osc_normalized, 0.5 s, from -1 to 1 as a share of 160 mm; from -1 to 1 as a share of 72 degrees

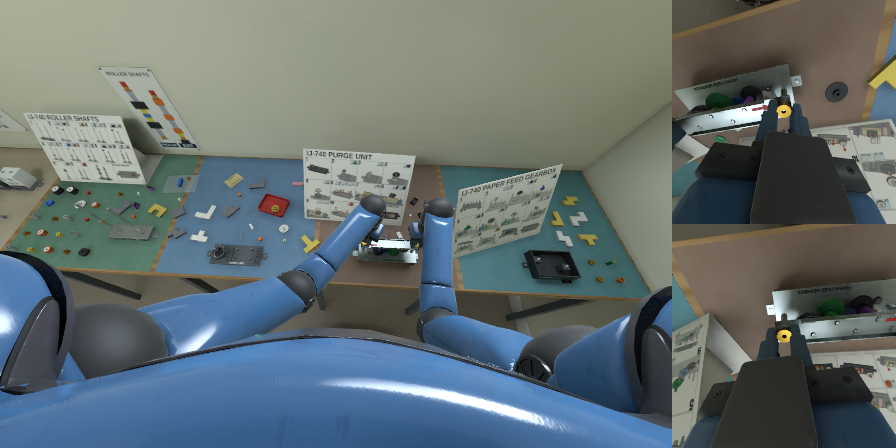R 488 -272 918, 0 0 -100, -8 100 0, 20. L 491 -84 918, 0 0 -100, 40 91 0, 20. Base. Camera 97 3 1726, 49 2 -87, 5 -100 0

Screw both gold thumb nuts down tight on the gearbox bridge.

[0.000, 0.000, 0.000, 0.000, 0.001, 0.002, 0.25, -0.002, -0.002, 0.000, 0.000, 0.000, -0.002, 0.33, 0.000, 0.000, 0.000]
